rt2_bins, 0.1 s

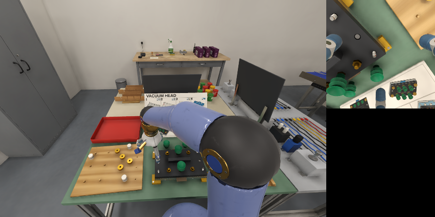R 428 180 123, 15 1 -99, 92 37 14, 118, tips 0 -67 147, 58 33 146, -58 33 146. Base. Head -3 36. Camera 28 147 664, 81 -4 -58, -5 -100 0

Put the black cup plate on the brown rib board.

0 121 108 128 131 126 109 44 128 128 128 128 128 128 128 128 128 128 128 128 128 128
